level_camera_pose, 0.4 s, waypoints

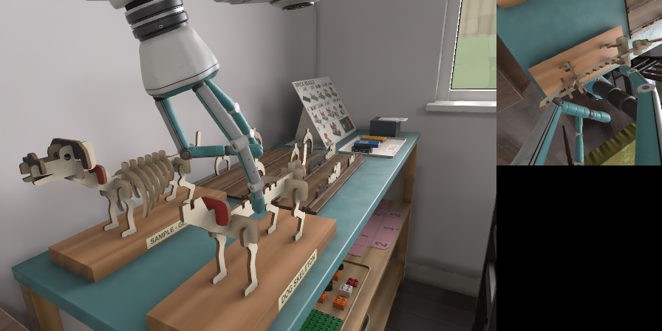R -33 156 409, 27 95 16, 96 -28 5, 130, tips 0 53 154, 85 49 199, -54 31 200. Base. Camera 342, -1 29 96, 100 5 0
R492539352527595516596472505130t500500500i500500500m500500500 B500500500

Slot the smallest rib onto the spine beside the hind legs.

R492536353527595516596472505090t500429546i489494501m509495500
